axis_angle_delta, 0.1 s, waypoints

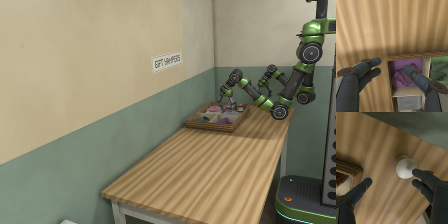R 413 -317 897, 0 1 -100, -90 -43 -1, 79, tips 0 -49 146, 12 48 146, -12 47 146. L 546 297 968, 0 1 -100, 98 -21 0, 43, tips 0 31 145, 12 -29 147, -12 -29 147. Base. Camera 50 1968 1500, 47 -83 -29, -88 -47 -8

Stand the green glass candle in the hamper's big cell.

right position: -3.3 -2.0 -0.8; rotation: -0.43 0.37 -0.83 0.3; gripper: 7.9; thumb: 0.0 0.0 0.0; index: 0.0 0.0 0.0; middle: 0.0 0.0 0.0
left position: 0.0 0.0 0.0; rotation: -0.12 -0.07 0.99 0.8; gripper: 4.2; thumb: 0.0 0.0 0.0; index: 0.0 0.0 0.0; middle: 0.0 0.0 0.0
base: 0.0 -0.1 0.0
